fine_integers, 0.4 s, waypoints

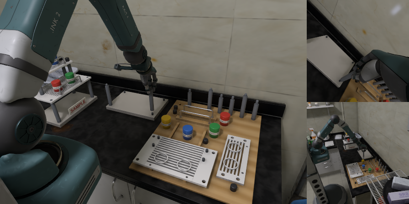R 625 -69 153, 1 -1 -100, 99 -14 2, 10, tips 14 36 125, 22 60 126, 4 61 126. Base. Camera -147 -313 601, 81 24 -53, 25 -97 -6
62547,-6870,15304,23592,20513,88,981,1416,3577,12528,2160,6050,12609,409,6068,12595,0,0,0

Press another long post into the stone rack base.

62466,-6791,13455,23534,20462,149,0,1325,4916,12121,2102,5521,12460,461,5347,12304,-3,0,2
